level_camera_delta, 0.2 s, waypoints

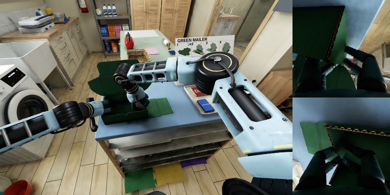R -18 443 395, 32 94 10, -91 33 -26, 0, tips 18 -1 128, 19 14 129, -19 7 127, -19 -7 127. L -211 423 372, 14 67 73, -98 22 -2, 14, tips 18 13 127, 19 -17 130, -19 -10 128, -19 13 129. Base. Camera 1354, 0 69 72, 100 0 0

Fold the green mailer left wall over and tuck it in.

R499504501500499499500t501521486i499473487m499472479r499531474 L499501501500500500486t500484493i500535478m500527482r500472483 B500500500
